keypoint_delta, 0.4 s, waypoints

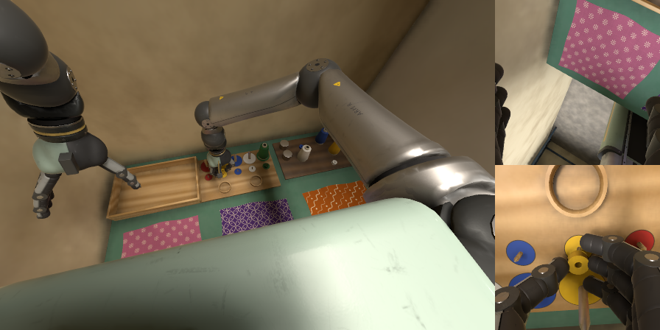R -108 639 343, 0 100 0, -98 0 -21, 16, tips 0 -17 145, 23 12 145, 0 17 147, -23 11 145. L -336 344 129, -22 91 -36, 82 37 43, 126, tips 0 76 145, 23 -74 147, 0 -74 147, -23 -74 147. Base. Head -12 60. Camera 1492, 0 87 50, 100 0 0

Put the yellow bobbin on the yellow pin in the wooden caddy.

R500506499485500498513500504t500505498i500499500m500492498r500499500 L500500500
